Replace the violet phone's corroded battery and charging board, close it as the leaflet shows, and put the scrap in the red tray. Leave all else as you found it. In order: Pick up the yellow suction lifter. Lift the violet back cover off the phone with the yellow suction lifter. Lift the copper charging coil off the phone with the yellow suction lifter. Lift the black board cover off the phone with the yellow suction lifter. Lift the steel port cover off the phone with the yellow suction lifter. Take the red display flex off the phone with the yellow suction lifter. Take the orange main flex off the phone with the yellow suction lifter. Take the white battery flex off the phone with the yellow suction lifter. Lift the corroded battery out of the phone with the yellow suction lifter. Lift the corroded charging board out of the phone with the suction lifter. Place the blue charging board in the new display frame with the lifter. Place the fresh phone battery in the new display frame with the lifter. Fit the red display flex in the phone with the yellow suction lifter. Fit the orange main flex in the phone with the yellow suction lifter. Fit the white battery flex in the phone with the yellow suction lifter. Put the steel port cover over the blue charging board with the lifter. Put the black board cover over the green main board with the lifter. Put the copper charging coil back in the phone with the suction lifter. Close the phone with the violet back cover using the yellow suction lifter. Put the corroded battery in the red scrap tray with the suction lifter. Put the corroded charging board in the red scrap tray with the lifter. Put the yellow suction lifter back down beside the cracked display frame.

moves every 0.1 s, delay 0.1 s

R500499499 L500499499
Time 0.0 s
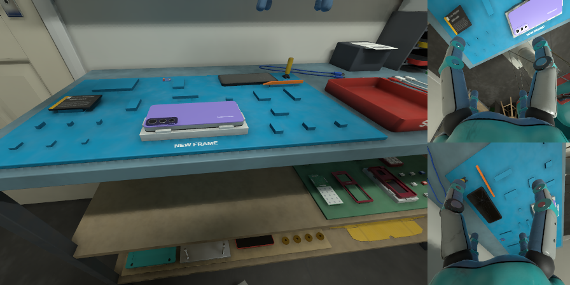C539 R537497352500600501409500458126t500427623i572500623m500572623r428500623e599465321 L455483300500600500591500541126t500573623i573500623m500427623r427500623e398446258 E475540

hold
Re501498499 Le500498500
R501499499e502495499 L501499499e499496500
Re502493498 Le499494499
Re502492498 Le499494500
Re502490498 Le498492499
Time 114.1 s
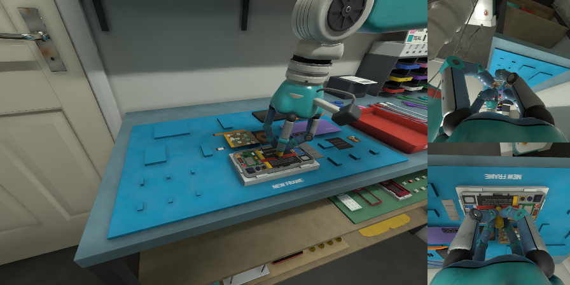C535 R535548319496600501412496547007t500490622i510500622m500511623r490500622e608486315 L441524275540591512411536526006t500500623i519500591m500481591r481500591e368478217 E473535

Ri467498471m502470477r530498477
R501503499500500499500i467498471m502470477r530498477
R498503498501500494500i467498471m502470477r530498477
R496503498503500488500t501523484i467498472m502470478r530498478
R494504498504500485500t501523483i467498471m502470478r530498477
R494504497504500485500t501523483i467498471m502470478r530498477
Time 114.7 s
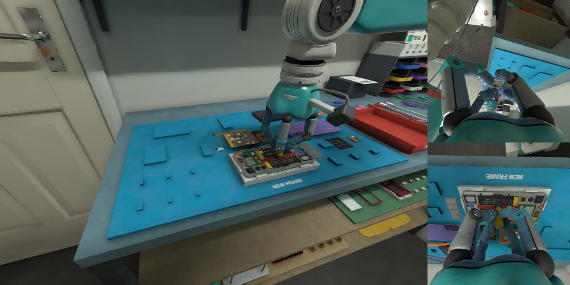C535 R534548318505600504412503547007t500490622i510500622m500511623r490500623e603488317 L441524275540591512411536526006t500500623i519500591m500481591r481500591e368478217 E473535

R494505497504500485500t500522484i469500476m500468474r532500474e466509512
R495505497504500486500e467502512
R497502498503500491500e479495509
R500499499
R502500500e499494502
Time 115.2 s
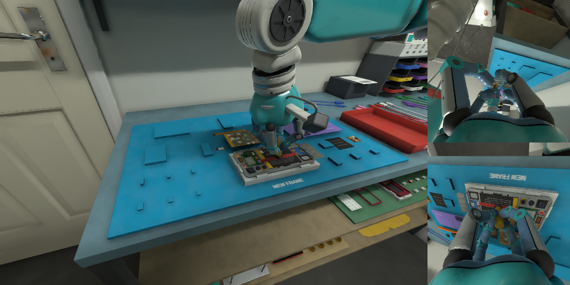C535 R532548318528595511415520548007t500490622i510500622m500511623r490500622e587489324 L441524275540591512411536526006t500500623i519500591m500481591r481500591e368478217 E473535

R501501500e499493502
R501499499e499492502
R501496501e500490502
R497491507499500502500
R491488515499500504500
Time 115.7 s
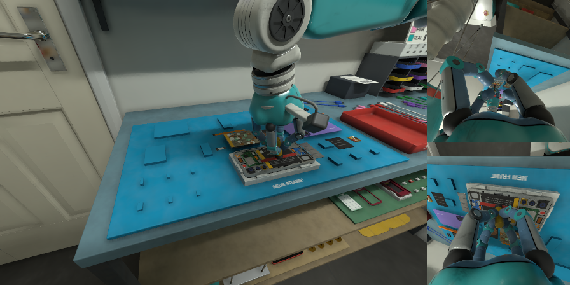C535 R532547317529595511415521548007t500490622i510500622m500511623r490500622e586485325 L441524275540591512411536526006t500500623i519500591m500481591r481500591e368478217 E473535

R485491526498500507500
R479495537497500510500i468500474r531500475
R476497542496501511500
R475498542497501511500
R476499542497500511500
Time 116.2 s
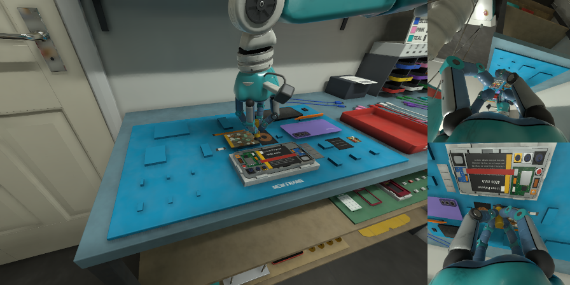C535 R522544334515599506413511548007t500490622i510500622m500511623r490500622e585482326 L441525275540591512411536526006t500500623i519500591m500481591r481500591e368478217 E473535

R478501540497500511500
R484506530498500510500
R489509519499500507500
R495506509500500504500
hold
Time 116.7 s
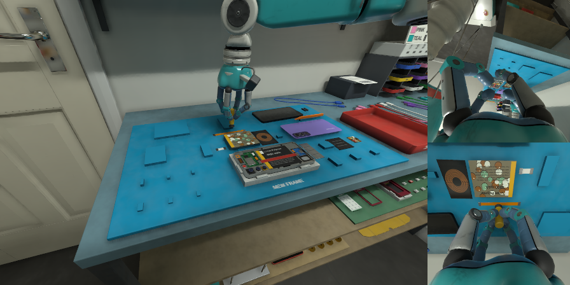C535 R511547352498600500412498548007t500490622i510500622m500511623r490500622e580486326 L441525275540591512411536526006t500500623i519500591m500481591r481500591e368478217 E473535

hold
hold
R501504498
R501510497
R500510497
